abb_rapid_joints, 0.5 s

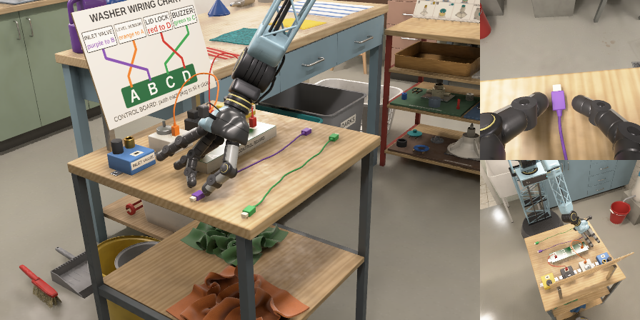R joints -3 53 3 95 65 38 -39, 805 234 36, 15 61 -78, 98 -21 2, 28, tips 0 -26 175, 30 125 156, 0 25 178, -30 124 158. Torso joints 566. Base. Camera 40 1140 619, 53 -74 -41, -82 -57 -5
MoveAbsJ [-2.9,53.4,3.3,94.8,65.3,38.1,-39.0], vmax, fine, tool0;
g_MoveTo 27.9;
Set_thumb [0.0,-26.4,175.4];
Set_index [30.3,125.0,156.4];
Set_middle [0.0,24.8,177.9];
Set_ring [-30.3,124.0,157.7];
Set_torso [566.1];
Set_base [0.0,0.0,0.0];

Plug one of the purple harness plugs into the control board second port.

MoveAbsJ [-2.4,54.9,4.0,94.2,65.9,37.2,-40.3], vmax, fine, tool0;
g_MoveTo 28.2;
Set_thumb [0.0,-26.3,175.5];
Set_middle [0.0,25.2,177.9];
Set_ring [-30.3,124.6,157.4];
